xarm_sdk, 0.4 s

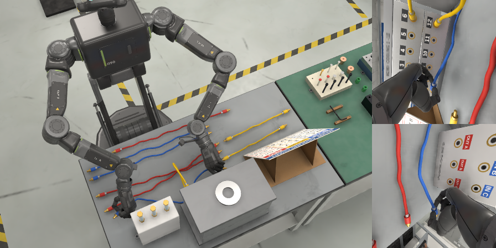R 624 -245 54, 12 -73 -67, 85 42 -31, 4, tips 18 33 106, 19 59 108, 7 45 63, -10 42 56, -22 42 51. L 617 237 53, 39 52 -76, -89 41 -17, 4, tips 18 -33 106, 18 -60 107, 7 -45 63, -10 -42 56, -22 -42 51. Base. Camera 1213 -183 1745, -45 19 -87, 41 91 -1
right.set_servo_cartesian([623.9, -245.0, 54.1, -155.1, 42.5, 133.5])
right.set_gripper_position(34)
right.move_thumb(17.9, 33.3, 106.1)
right.move_index(18.6, 59.3, 108.1)
right.move_middle(6.6, 44.8, 62.6)
right.move_ring(-10.3, 42.4, 56.1)
right.move_little(-21.9, 42.1, 50.7)
left.set_servo_cartesian([616.6, 236.7, 53.3, -167.3, 38.5, -106.9])
left.set_gripper_position(35)
left.move_thumb(17.7, -33.3, 105.7)
left.move_index(18.2, -59.9, 107.3)
left.move_middle(6.7, -44.6, 63.4)
left.move_ring(-9.9, -42.1, 56.1)
left.move_little(-21.9, -41.7, 51.1)
base.move(0.0, 0.0, 0.0)

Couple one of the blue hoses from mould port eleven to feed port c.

right.set_servo_cartesian([620.9, -225.2, 78.5, -147.9, 40.4, 155.9])
right.set_gripper_position(0)
right.move_thumb(18.0, 38.5, 103.5)
right.move_index(19.6, 52.9, 105.2)
right.move_middle(6.6, 44.9, 62.6)
right.move_ring(-10.7, 42.8, 55.7)
right.move_little(-21.6, 42.1, 50.6)
left.set_servo_cartesian([614.8, 201.4, 68.5, -159.1, 35.7, -117.5])
left.set_gripper_position(0)
left.move_thumb(17.7, -36.3, 103.7)
left.move_index(19.2, -54.6, 104.4)
left.move_middle(6.7, -45.4, 62.6)
left.move_ring(-10.7, -42.9, 56.2)
left.move_little(-21.4, -41.2, 51.7)
base.move(-0.1, 0.0, 0.0)
